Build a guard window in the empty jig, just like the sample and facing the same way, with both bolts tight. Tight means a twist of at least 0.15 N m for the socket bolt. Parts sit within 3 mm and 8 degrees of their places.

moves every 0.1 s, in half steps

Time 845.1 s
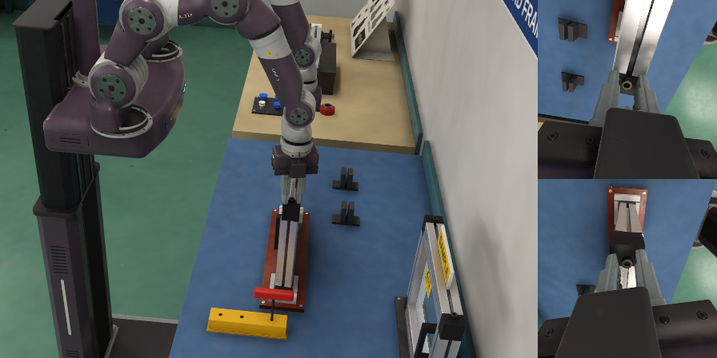C533 R529724568500600500403500476021e490608572 L539723642501600500400501495021e499609654

R497498500500388500500 L498500501500388500500
R498498501500388500500 L497498503500386500500
R498498501500388500500 L498498501500386500500
R498498501500386500500 L498498501500386500500
R497498500498386501500 L497498500499388498500
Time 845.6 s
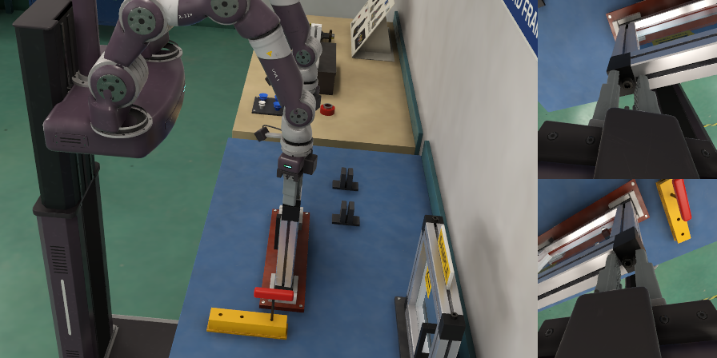C533 R529724568499600500471500404021e490608571 L539723642501600500454501411021e500609654

R497498500498388501500 L497498500499388498500
R498498501500388500500 L496498501500388500500
R498498501500386500500 L498498501500386500500
R498498501500386500500 L498500501500386500500
R498498501500388500500 L498500501500388500500
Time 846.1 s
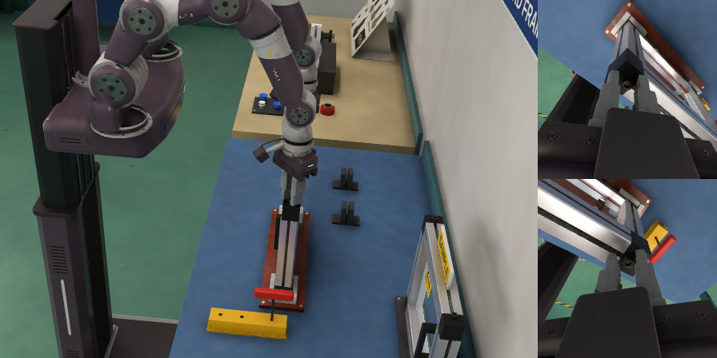C533 R529724568499600500568501427021e490608572 L539723642501600500554500416021e499609654

R497498500500388500500 L497498500500388500500
R497498500500386500500 L497498500499386498500
R497498500500386500500 L498498501499386498500
R498498501500386500500 L497498503500386500500
R498498501500388500500 L497498500500388500500
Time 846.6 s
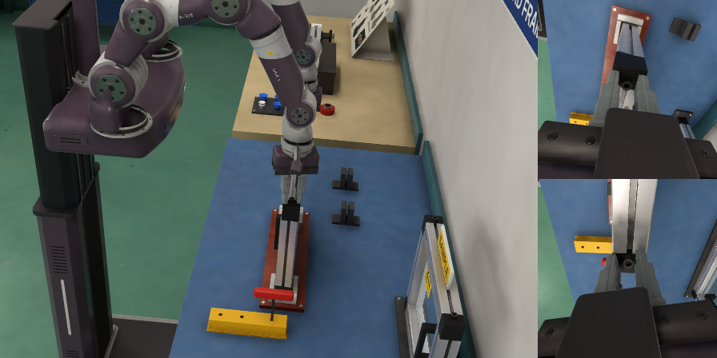C533 R529724568499600500597501522021e491608572 L539723642501600500600500504021e499609654

R498500501502388499500 L497500500500388500500
R497500500502388499500 L498498501500386500500
R497498500499386498500 L498498501502386499500
R498496501499394498500 L497498500502394499500
R498498501500434500500 L497498500500434500500
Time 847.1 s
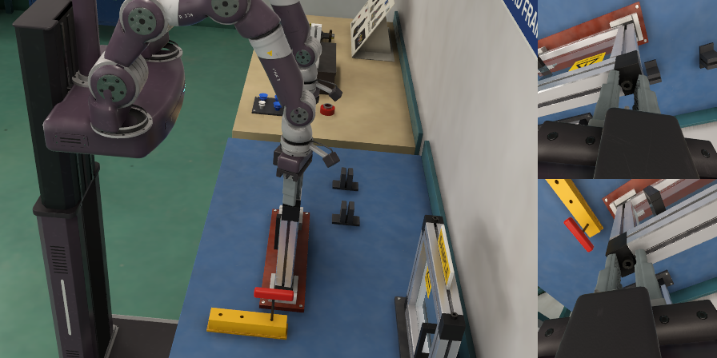C533 R529724568499600500536500593021e490608572 L539723642501600500552500586021e499609654

R498498501500476500500 L498498501500476500500
hold
hold
R496500501500500500479 L497500500499500498479
R496500501500508500500 L497500500499508498500
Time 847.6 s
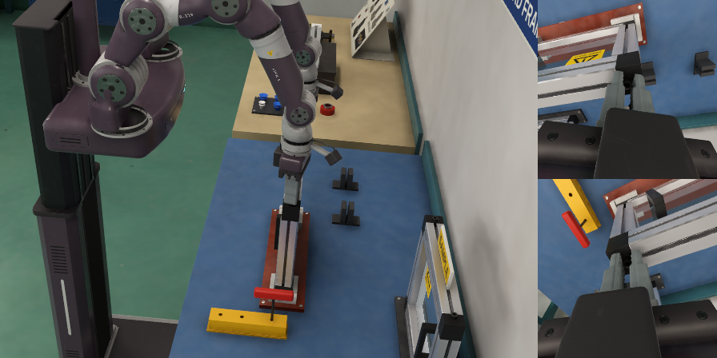C533 R529724568499600500532500595011e490608572 L539723642501600500548500588012e499609654

R496500501500546500500 L496500501500546500500
R497502503500588500500 L498500501500590500500
R497502503500610500500 L498500501500610500500
R496500501500614500500 L497500503500612500500
R496500501500614500500 L497500503500614500500
